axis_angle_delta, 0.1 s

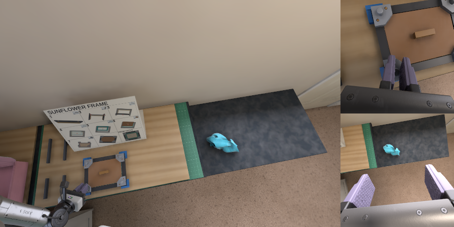R 277 -401 674, 52 12 -85, 34 -94 8, 94. L 82 424 81, 62 -2 -79, -3 -100 0, 12. Base. Head 10 68. Camera 215 10 934, 36 6 -93, 17 -99 0

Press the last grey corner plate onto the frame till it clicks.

right position: 0.0 0.0 0.0
left position: 0.0 0.2 -1.2; rotation: 0.00 0.00 1.00 0.5; gripper: 0.6
base: 0.0 0.0 0.0
head: -0.1 -0.1
